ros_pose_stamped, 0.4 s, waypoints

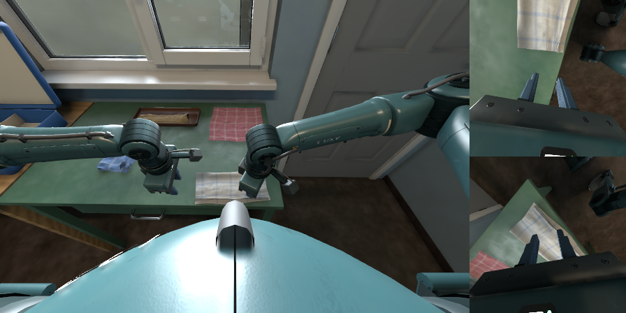R 355 -55 831, 12 0 -99, -88 47 -11, 36. L 358 174 844, 14 1 -99, -99 4 -14, 36. Base. Head 0 50. Camera 107 0 1267, 65 0 -76, 0 -100 0
right_pose: {position: {x: 0.3552, y: -0.0550, z: 0.8311}, orientation: {x: -0.515, y: 0.855, z: -0.032, w: 0.051}}
right_gripper: {position: 0.0361}
left_pose: {position: {x: 0.3584, y: 0.1737, z: 0.8442}, orientation: {x: -0.692, y: 0.718, z: -0.044, w: 0.053}}
left_gripper: {position: 0.0361}
base: {forward: 0.0000, left: 0.0000, turn_left: 0.000}
head: {pan: 0.001, tilt: 0.869}

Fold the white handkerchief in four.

right_pose: {position: {x: 0.3802, y: 0.0066, z: 0.8288}, orientation: {x: -0.301, y: 0.953, z: -0.010, w: 0.029}}
left_pose: {position: {x: 0.4029, y: 0.2384, z: 0.8679}, orientation: {x: -0.702, y: 0.711, z: -0.021, w: 0.025}}
base: {forward: 0.0000, left: 0.0002, turn_left: 0.000}
